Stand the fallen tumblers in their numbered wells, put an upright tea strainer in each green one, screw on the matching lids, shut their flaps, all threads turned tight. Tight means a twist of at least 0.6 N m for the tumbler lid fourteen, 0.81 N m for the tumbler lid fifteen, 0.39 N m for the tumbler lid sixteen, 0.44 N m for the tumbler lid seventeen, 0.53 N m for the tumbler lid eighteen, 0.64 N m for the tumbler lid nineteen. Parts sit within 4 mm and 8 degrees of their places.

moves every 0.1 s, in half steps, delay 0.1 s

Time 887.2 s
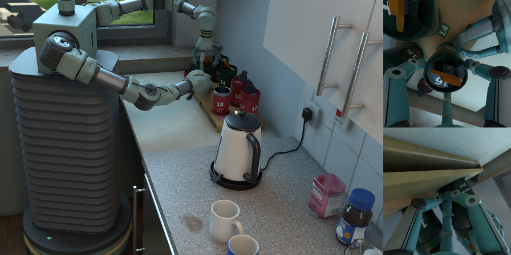C531 R531729736520546586460423550000t500488648i511494643m500500639e468698637 L528710747501600501478501403078t500546645i541471646m460478646e470643787

Li464524487m537522485
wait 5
R493498529t500508497 Li464523488
hold
hold
hold
Rm494504505
hold
hold
hold
hold
Rt500508497
hold
Li463522488m537523485
hold
Ri497503501 Lt500479496i471517493m529518491
R490496521t500506497i500505502m491505506 L498502502t500493499i490506499m511506498
R489492509t500501498i505508504m486508507 L498500502t500501500i501500500m500499500
R487488490t500498498i509510504m483510507 L496498500t500502500i502499500m499499500
R485482470i509510504m482511507 Lt500503500i503499500m498499500
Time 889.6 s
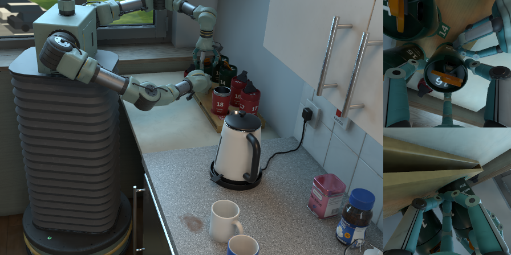C531 R531728736519546587460423550003t500488647i512495643m497501640e468698635 L529710747501600500477501403082t500547645i542470646m458476646e469642787

R483480452i507511504m487510506 L494494497t500504500i504498500m498500500
R485480440i500508502m494507505 L496492496t500509501i507499501m494496501
R488484444i497503500m501500501 L499492494t500509501i504501501
R491486459i496500499m504498499 L501498494t500506501i502503501m496497501
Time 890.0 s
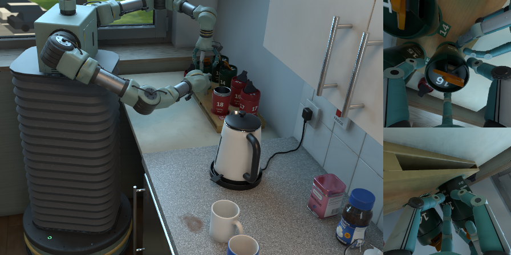C531 R529726728519546587460423549021t500486646i518508647m481511648e468699625 L528709748501600500477501403093t500554646i547469646m454474646e469642787

R494492479m504497498 L500500498t500501500
Ri497499500m503498499 Lt500498500i500502500
Ri498500500m502498500
Ri498500500
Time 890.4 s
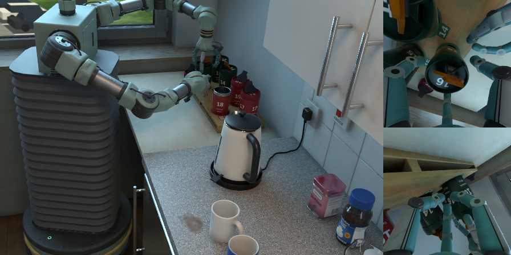C531 R528725724519546587460423549015t500486646i514507647m486509647e468699622 L529710747501600500477501403097t500557646i548472647m451472647e470642786

Rt500500501m502499500
hold
Ri499500500
R496496498i499500500m501499500
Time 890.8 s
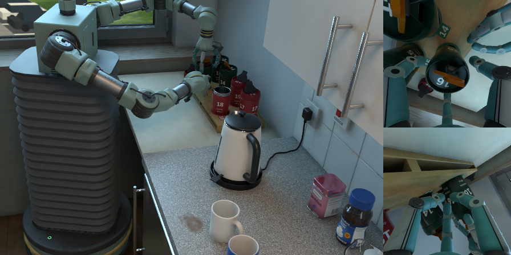C531 R528725724519546587460423549012t500486647i513507647m488507647e468699622 L529709747501600500477501403096t500556646i548472647m451472647e470642786

Ri499500500 L498496496
hold
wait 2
L496498498t500496500i497502500m503501500
L496498496t500489500i491505500m510505500
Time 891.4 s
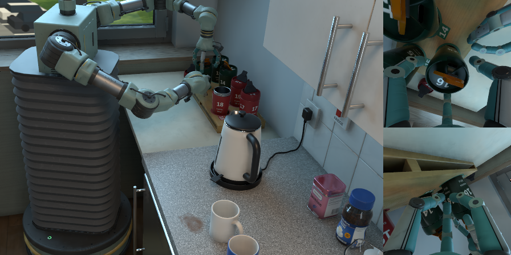C531 R528725724519546587460423549011t500486647i512507646m488507647e468699622 L529709747501600500477501403095t500556646i548472647m451473647e470642786

Lt500493500i490506499
Lt500499500i498501500m501501500
Lt500497500i496502500m504502500
Lt500484498i481511496m520511496
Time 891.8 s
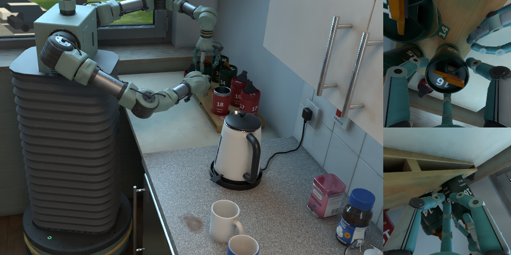C531 R528725724519546587460423549011t500486647i512507646m488507647e468699622 L529710747501600500477501403083t500549646i542475647m456475647e470642786

Lt500472494i467519489m534519489
L496496498t500469491i461522484m540522484
L496492498t500471492i463521486m537521486
L496488500t500475494i467518489m533519489
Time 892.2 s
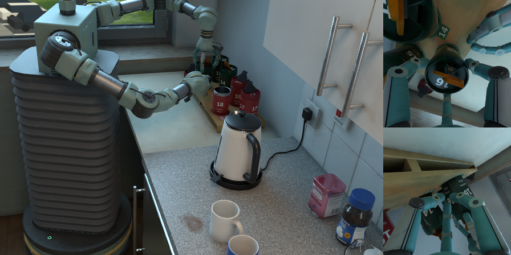C531 R528725724519546587460423549011t500486647i512507646m488507647e468699622 L529710746501600500477501403078t500546646i541477646m458476646e470642786

Lt500478495i470517491m530518491
L494492499t500480495i472515492m528516492
L494498499t500481496i473515493m527515493
L496502500t500486498i480511496m520512496
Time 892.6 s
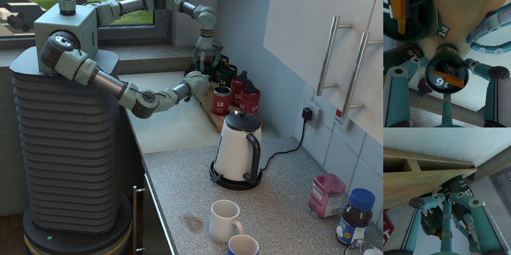C531 R528725724519546587460423549011t500486647i512507646m488507647e468699622 L529709747501600500477501403078t500546646i541477646m458476646e470642786

Lt500495499i493504499m507504499
Lt500501500i501500500m499500500
L496496498t500502500i502499500m498499500
Lt500503500i502498500m498498500
Lt500504500i503498500m497498500
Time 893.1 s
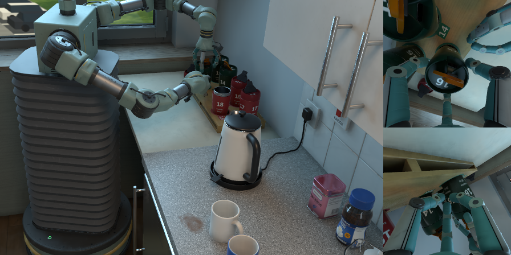C531 R528725724519546587460423549011t500486647i512507646m488507647e468699622 L529709747501600500477501403084t500549646i543475646m455474647e470642786

Lt500508500i507496500m493496500
Li506497500m495497500
Li504498500m498499500
hold
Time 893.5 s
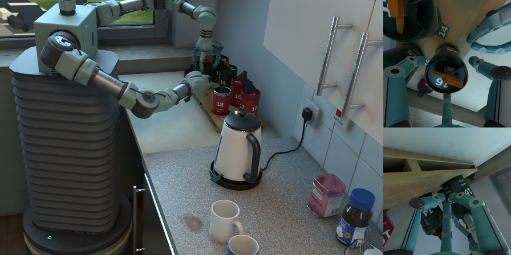C531 R528725724519546587460423549011t500486647i512507646m488507647e468699622 L529709747501600500477501403098t500557646i549472647m451471647e470642786

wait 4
R494488497499498492500t500506500i496498500m505498500 L496486498
R491478495494494481500 L494470497
R485460492488486462500t500506500i496498500m505497500 L491444495
R479446490482480444500t500506500i495498500m505497500 L491424495
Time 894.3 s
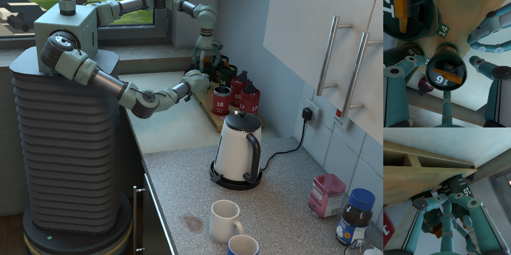C531 R527722724521546586451429550002t500492647i509505647m492505647e468697620 L528705747501600500477501403098t500557646i549472647m451471647e469640786

R477434487476474425500i496498500m504497500 L499410492500492498500
R475430487472468414500t500502499m502498499 L514408487502480496500
R481432488468466410500t500506497i494496497m507495496 L547420477505452491500
R491442489464464409500m506496496 L580438469508424483500
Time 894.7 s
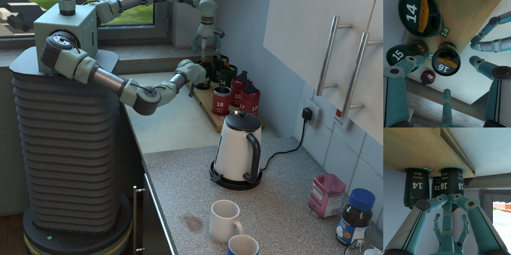C531 R524710722529548583416472546000t500493648i507504648m493504648e471688613 L531690745503600502489502401098t500557646i549472647m451471647e469631782

R513458493462464409500i494496496m507495496 L607464462507400475500
R534472498460464411500 L615486461505394470500
R548492502458464413500e518446520 L594518467503410474500
R552508506456464412500e515452526 L567542476502438480500
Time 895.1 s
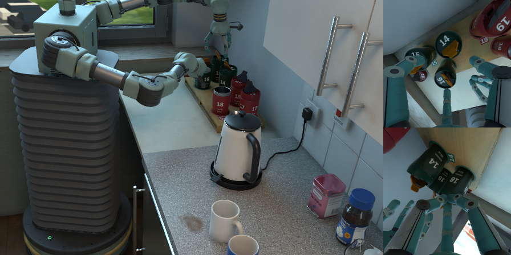C531 R529705721538549579408532525000t500494648i507504647m494504648e474678613 L551687739514598511548502412098t500557646i549472647m451472647e478632763

R547528507454464412500e514468536 L534538488501466488500
R539542511452464414500e508484535 L510520497
R533552510449466416500m506496496e507496541 L498502500
R529558509447466415500e505504543
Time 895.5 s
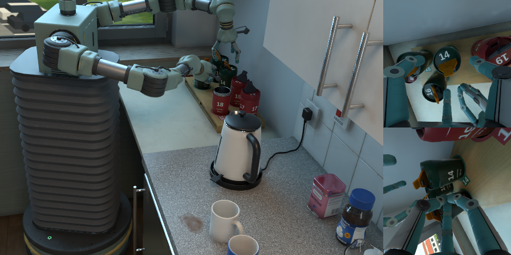C531 R538712723547548574437577490000t500494648i507504647m494504648e476673618 L556692738517598514561500421098t500557646i549472647m451472647e480636758

R531560510445466417500t500505497
R529560509445466419500i495497497
R527554507448470428500
R521546506453474438500m506497497e493532540
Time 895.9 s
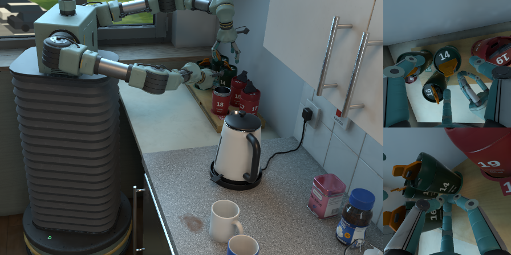C531 R545723725556546568486587452000t500494647i507504647m494504647e476677626 L556692737518598514561500421098t500557646i549472647m451472647e480636758

R516532504465482456500e492532531
R510520503477488471500e493530523
R502510500488494484500
hold
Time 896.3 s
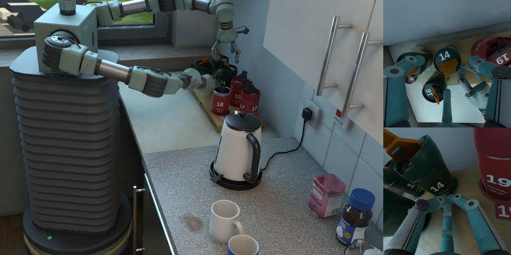C531 R547728726560545566510577437000t500494647i507504647m494505647e475682630 L556692738518598514561500421098t500557646i549472647m451472647e480636758

Rt500504498
hold
hold
Rt500504497
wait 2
L494496499
hold
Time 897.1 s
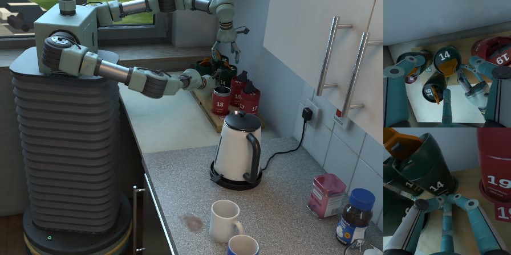C531 R547728726560545566511577437000t500493647i507504647m494504647e475682630 L556692737518598514561500421098t500557646i549472647m451472647e480636758

hold
hold
L496506500
Rm505498497 L498514500
L500530502
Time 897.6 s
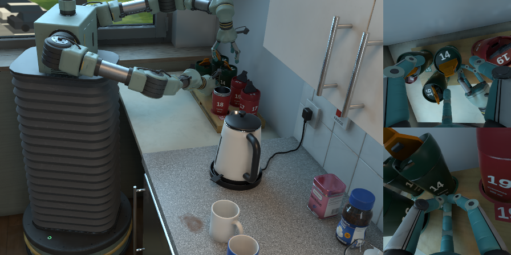C531 R547728726560545566511577437000t500493647i507504647m494504647e475682630 L556693738518597514561500421098t500557646i549472647m451472647e480637758

Rt500504498 L502540504
L504548504
L504546504t500494500i496502500m504502500
L502544502
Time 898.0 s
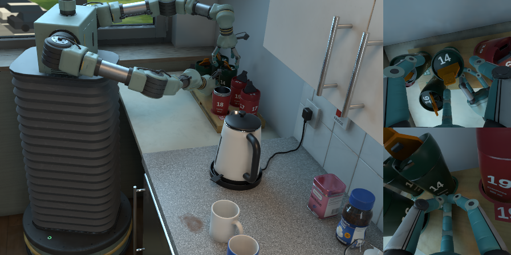C531 R547728726560545565511577437000t500493647i507504647m494504647e475682630 L557701739517598514561500421096t500556646i549472647m451472647e481642759

L502538502i495502500m504503500
L500530502t500497500i496502500m504503500
R500498502 L500518502t500496500i496503500m504503500
R505498509 L498508502t500496500i496503500m504502500
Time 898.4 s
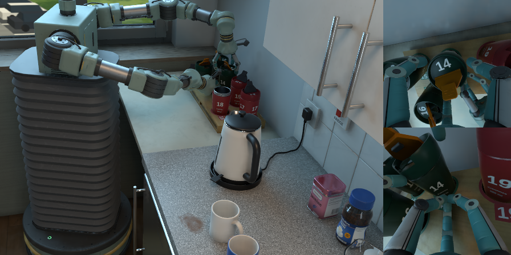C531 R548728726560545565511577437000t500493647i507504647m494504647e475682630 L558708739517598514561500421085t500550646i544475646m456475647e481646758

R512498516 L498502502t500495500i496503500m500499500
R518496522 L498502502t500501500i496502500m499499500
R519496524 L498504504t500501500i496502500
R516496522 L498506504t500493499i493504499m509506499
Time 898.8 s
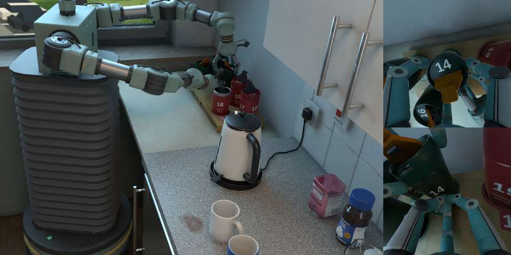C531 R551729729560545566511577437000t500494646i507504647m494505647e475680636 L558708740518597514561500421083t500549646i541477647m455474646e482647758

R510496515t500508496i490494494m511494494 Lt500480497i478513495m524514496
Rt500515490i477486482m523486482 L496504498t500469492i465520487m536521488
R503496508t500522483i468480469m532480468 Lt500467491i461522484m537522486
Rt500523484 Li462522484
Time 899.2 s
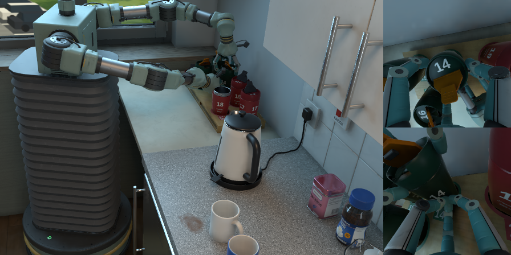C531 R553728730561545565510577437000t500498643i505506646m495506646e475679639 L558709740518597514561500421077t500546646i540477646m459475646e482647758

Rt500519487i473482476m528481475 Lt500469491
Rt500515491i477484482m524483481 Li463523484
Rt500511494i481486487m519486486 Lm536523486
R503498508t500508497i486489491m515488490
R509498509t500504499i491491494m510491494
R511498507t500502500i492492495m508491495
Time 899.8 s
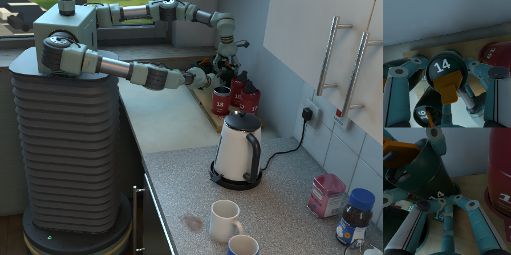C531 R553728730561546565510577437000t500500643i506508647m495508647e475678640 L558709740518597514561500421077t500546646i540477646m459475646e482647758

R513496508t500503500i491491494m510489494
Rt500504499i489490493m511488493
Ri488489492m513487492
Rt500505498i487488492m514486491
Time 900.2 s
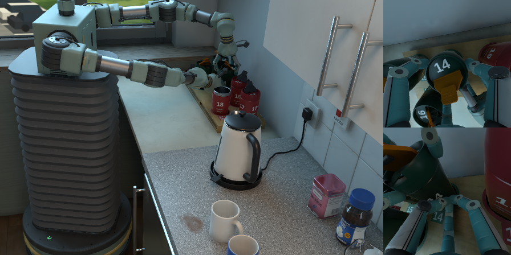C531 R555728729560546565510577437000t500500644i507508647m494509648e476676642 L558709740518597514562500421077t500546646i539476646m459476646e482647757

Rt500502500i492491495m509489495
Rm509489494 Li464524484
Rt500502499
hold
R500498516 L496502500500504500500
L496506500500508500500
R502498518 L496508500500516500500i464525484
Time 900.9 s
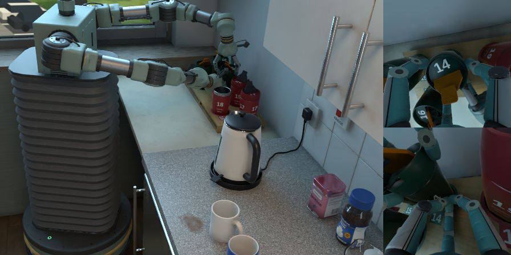C531 R555728729560546565510577437000t500500644i507508648m494509648e476676642 L558709740518597514561500421077t500546646i539476646m459476646e482647758

R504498519 L496510500500526500500
L496514500500536500500
R504498519 L496514500500542500500
L496514502500546502500i465526485m538521486
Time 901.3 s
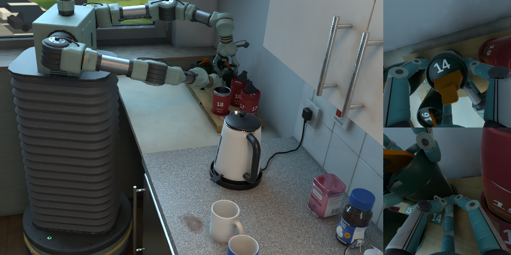C531 R555728729560546565510577436000t500500644i507508648m494509648e476676643 L558709740520597511550500413077t500546646i539476646m458477646e481648761

L496514500500540502500
R506498519 L496514500500532502500i467528485m539519486
L500500504500492500500
R506498519 Li469530485m540517486
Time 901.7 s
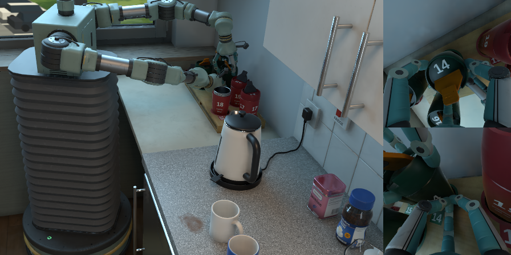C531 R555728729560546565510577437000t500500644i507509648m494509648e476675643 L558709740521597508533500406077t500547646i537474646m457478646e481648762

hold
hold
L500502504
R502498516t500501500i492491495m510490495 Lt500481496i478516493m524513494
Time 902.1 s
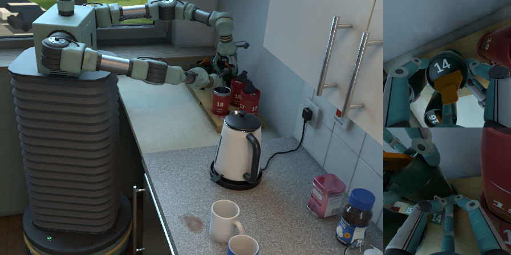C531 R555728729560546565510577437000t500500644i507509648m494509648e476675643 L558709740520597509541500409077t500547646i539477646m459476646e481647762

R497496512502500498500t500496501i496494496m505493496 L500500502t500497500i496503500m504502500
R490494501t500489502i502497498m498497498 L498498500t500501500i501500500m499499500
R477488487t500487503i504499499m495499499 L496498498t500502500i502499500m498499500
R465482472t500488503i504499499 L492496497t500503500i502499500m498499500
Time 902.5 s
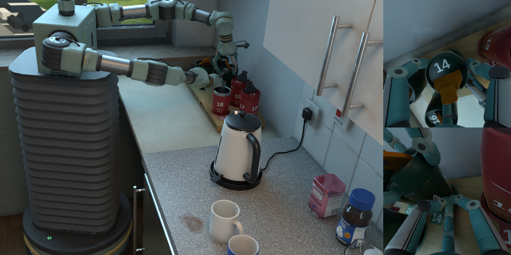C531 R555728729560546565510577437001t500497643i508508647m493508647e476677639 L559709741520598509541500409082t500548646i541475646m457474646e481647762

R458478459t500489503m496499500 Lt500506500i505498500m495498500
R459480453i502500500 L492490497t500508500i507497500m494497500
R466484462t500499500 L493494495t500505500
R477488473 Lm499499500
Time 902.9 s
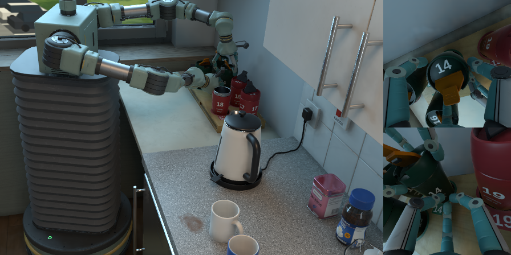C531 R549725723560545566510577437012t500485647i511507646m488507647e475680626 L558708741521597509540500408094t500555646i547473646m452472646e480646763

hold
Rt500501500
hold
hold
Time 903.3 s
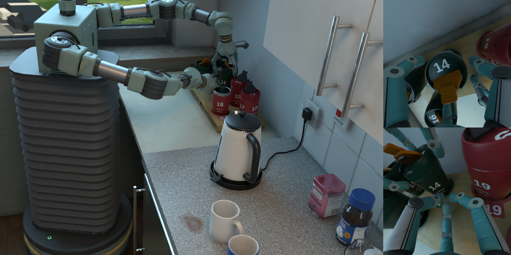C531 R547725721560545566510577437011t500486646i512507646m488507647e475680624 L558709740521597509540500408096t500556646i549472646m451472646e480646763

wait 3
R496498498
R496500498
hold
hold
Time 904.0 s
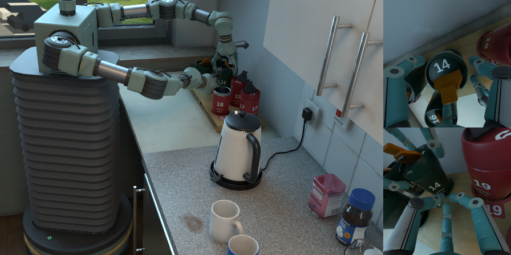C531 R547725720560545566510577437011t500487646i512507646m488507647e475680624 L558709740521597509540500408096t500556646i549472646m451472646e480646763

hold
R486486496505504507500t500505500i496498500m504498500 L494488497t500501500i501499500m499500500
R477472493514512518500 L494476497
R459446491528522535500t500505500i496497500m504498500 L490454497
R445426488540532553500t500505500i496497500m505497500e498486462 L488436497
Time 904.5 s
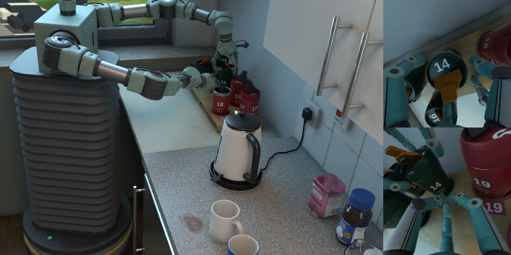C531 R545722720560546565503581441004t500491647i509505647m491505647e475680620 L558706740521597509540500408097t500557646i549472646m451472646e480644763

R433408486552542570500t500505500i496497500e498486462 L486422496500498500500
R429402486559550581500t500501499i499499499m501499499e496492465 L486418496500492500500
R425406487562556588500t500505498i494496497m506496497e493504471 L490430503500474500500
R423418487562558588500e494512483 L493446509500458500500
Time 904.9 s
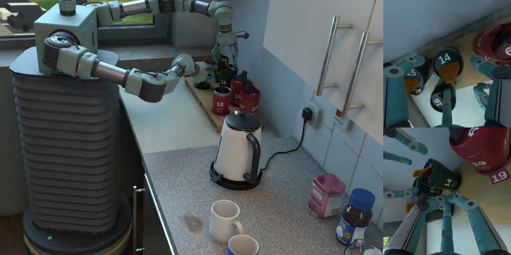C531 R534707718557550565454585475000t500492647i507504647m493504647e474678613 L556693740520597509543500410098t500557646i549471646m451472646e479636762

R418450495557554581500t500506498m506496497 L496470518500454500500
R423484501548548570500 L496484520500460500500
R456518513534536552500 L496494516502476500500
R492532521522526535500
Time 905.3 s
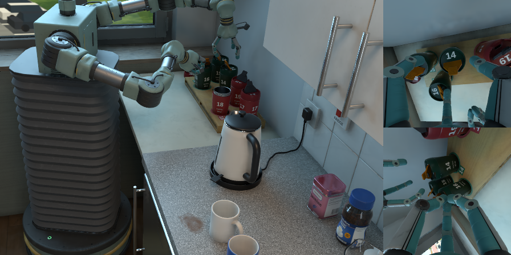C531 R520699717552555565418553521000t500493647i507504647m493504647e472685613 L556688743517597514565500424098t500557646i549471646m451472646e479635759

R510528517512514519500 L496498500500498500500
R507514507
hold
hold
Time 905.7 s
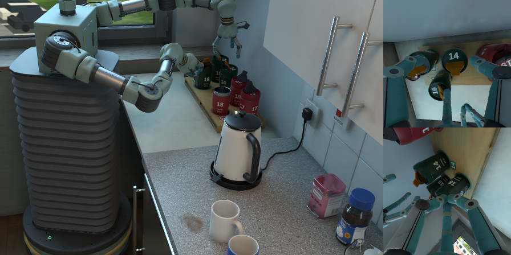C531 R521704720551556565415541532000t500493647i507504647m493504647e471689616 L556688744517598515567500425098t500557646i549471646m451472646e479635759

hold
hold
R498496500t500504498m506497497
R500496500i495497497
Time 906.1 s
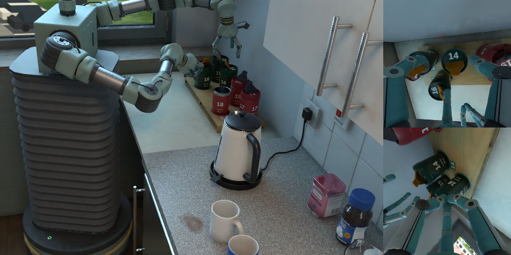C531 R521704720551556565415541532000t500493647i507504647m493504647e471689616 L556688744517598515566500425098t500557646i549471646m451472646e479635759

Rt500504497m505497497
R498496500
hold
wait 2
B501497499
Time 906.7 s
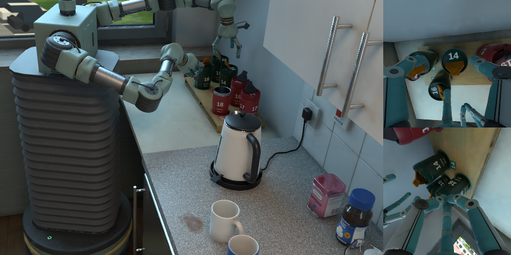C531 R521704720551556565415541532000t500493647i507504647m493504647e471689617 L556688744517598515566500425098t500557646i549471646m451472646e479635759

B505488497
B510475495
B514463493
B518452491
